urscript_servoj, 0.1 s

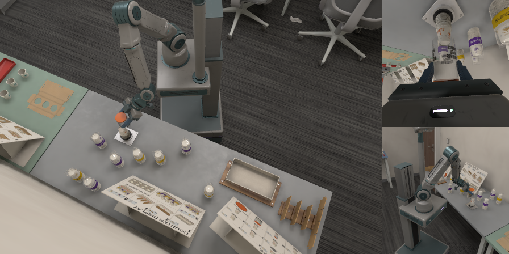R joints -38 30 39 132 67 -53 -38, 334 420 176, 70 33 -63, -43 90 0, 55. Torso joints 521. Base. Camera -50 1038 1443, 2 -41 -91, -100 3 -4
servoj([-0.6590, 0.5196, 0.6747, 2.3089, 1.1631, -0.9329, -0.6546])
rq_move(128)
set_torso([0.521])
set_base([0.000, 0.000, 0.0000])

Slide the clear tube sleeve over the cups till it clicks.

servoj([-0.6659, 0.5441, 0.6667, 2.3094, 1.1292, -0.9548, -0.6232])
rq_move(153)
set_base([0.000, 0.000, -0.0003])
